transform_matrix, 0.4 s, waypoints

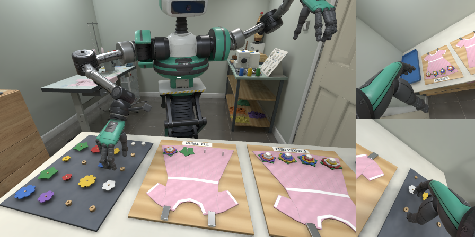R 576 -306 867, 2 0 -100, 89 -45 2, 56, tips 15 12 124, 23 82 125, 6 82 125, -10 40 66, -21 39 60. L 446 396 1221, 0 0 -100, -100 0 0, 96, tips 15 12 123, 21 -106 124, 4 -106 125, -13 -107 122, -28 -104 102. Base. Camera 1083 -152 1264, -89 10 -45, 13 99 -3
right matrix: 0.452 0.892 0.018 0.576 0.892 -0.452 -0.004 -0.306 0.004 0.018 -1.000 0.867; gripper: 0.056; thumb: 0.015 0.012 0.124; index: 0.023 0.082 0.125; middle: 0.006 0.082 0.125; ring: -0.010 0.040 0.066; little: -0.021 0.039 0.060
left matrix: -0.002 -1.000 0.002 0.446 -1.000 0.002 -0.001 0.396 0.001 -0.002 -1.000 1.221; gripper: 0.096; thumb: 0.015 0.012 0.123; index: 0.021 -0.106 0.124; middle: 0.004 -0.106 0.125; ring: -0.013 -0.107 0.122; little: -0.028 -0.104 0.102
base: 0.000 0.000 0.000

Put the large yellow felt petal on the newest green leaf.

right matrix: 0.453 0.891 0.020 0.601 0.892 -0.453 -0.006 -0.396 0.004 0.021 -1.000 0.858; thumb: 0.014 0.012 0.124; middle: 0.006 0.083 0.125; ring: -0.010 0.040 0.065; little: -0.021 0.039 0.059
